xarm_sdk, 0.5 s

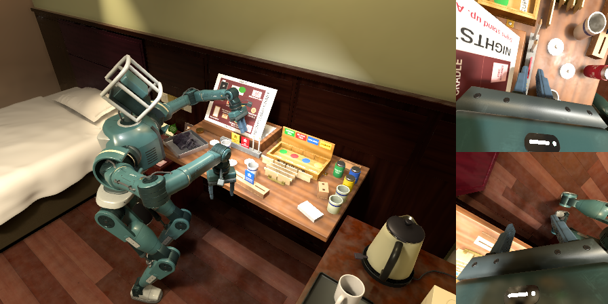R 454 -168 407, 0 0 -100, -94 -35 0, 74. L 506 339 421, 36 -22 -91, -52 -86 0, 18. Base. Camera 588 -1046 1239, -10 81 -57, 99 12 0
right.set_servo_cartesian([454.0, -167.8, 407.0, 180.0, -0.2, -69.6])
right.set_gripper_position(572)
left.set_servo_cartesian([505.5, 338.8, 420.9, 179.9, -24.9, -31.0])
left.set_gripper_position(138)
base.move(0.0, 0.0, 0.0)

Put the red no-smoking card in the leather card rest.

left.set_servo_cartesian([512.0, 336.7, 388.2, 180.3, -24.6, -31.1])
base.move(-0.1, 0.0, 0.0)
